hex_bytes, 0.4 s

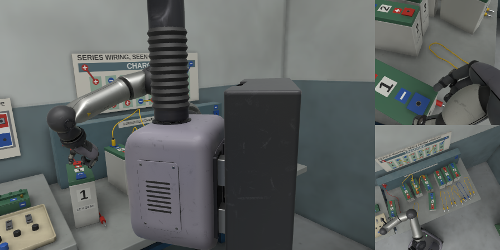R -341 284 768, -55 75 37, 82 38 43, 27, tips 13 12 105, 12 66 105, 6 37 62, -8 34 56. Base. Camera 503, -1 22 97, 100 4 0

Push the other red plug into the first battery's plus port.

54CA89BBE5CE7F35B6AA6800800800800800800800800800800800800800800800
